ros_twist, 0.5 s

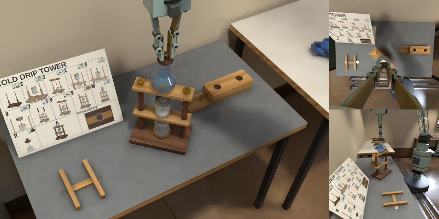R 829 17 429, -1 -1 -100, -57 -82 1, 20. Base. Camera 300 893 1275, 35 -58 -74, -84 -54 3

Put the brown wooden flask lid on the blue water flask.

twist: {linear: {x: 0.002, y: 0.001, z: -0.023}, angular: {x: 0.00, y: 0.00, z: 0.00}}
gripper: {position: 0.000}
cmd_vel: {linear: {x: 0.000, y: 0.000}, angular: {z: 0.000}}
